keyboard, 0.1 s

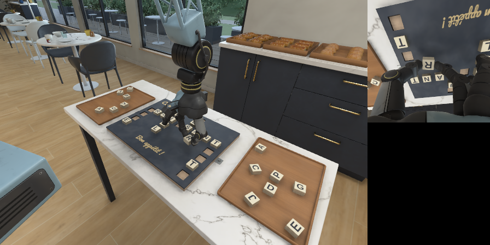R 25 411 494, 1 100 0, -59 1 81, 26, tips 0 -27 176, 30 114 165, 0 23 178, -30 115 165. Camera 485, 1 58 81, 100 -1 0

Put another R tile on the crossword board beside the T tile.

> d11 f3 s13 q3 x14
